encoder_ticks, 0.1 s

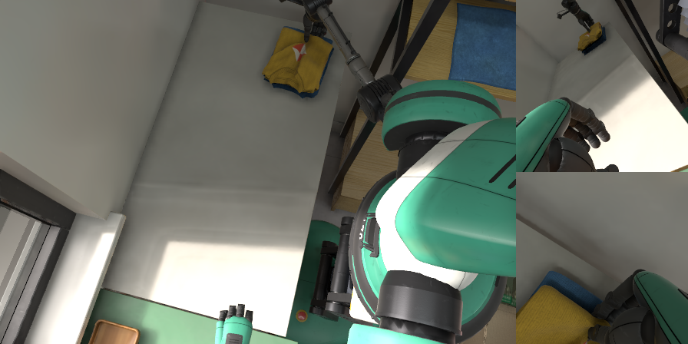R joints 10 29 45 68 -3 -80 47, 297 -682 61, 4 26 -96, -10 -96 -27, 0, tips 16 38 126, 22 53 127, 3 49 127, -13 47 122, -28 49 110. L joints 18 88 -53 123 119 -40 -79, 276 220 149, 2 -14 -99, -10 98 -14, 28, tips 15 -25 124, 21 -68 125, 4 -69 125, -12 -69 122, -28 -71 109. Torso joints 447. Base. Camera 247 195 1199, 8 -32 -94, -97 -24 0
2163,2375,2555,2817,2015,1134,2588,0,16,38,126,22,53,127,3,49,127,-13,47,122,-28,49,110,2257,3049,1449,3447,3405,1597,1150,28,15,-25,124,21,-68,125,4,-69,125,-12,-69,122,-28,-71,109,447,0,0,2048

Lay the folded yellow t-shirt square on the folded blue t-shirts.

2162,2375,2551,2814,2009,1141,2592,0,18,65,114,20,38,121,5,41,123,-13,47,122,-28,49,110,2258,3048,1449,3447,3402,1597,1154,28,15,-25,124,21,-69,125,4,-69,125,-12,-69,122,-28,-71,109,447,0,0,2048
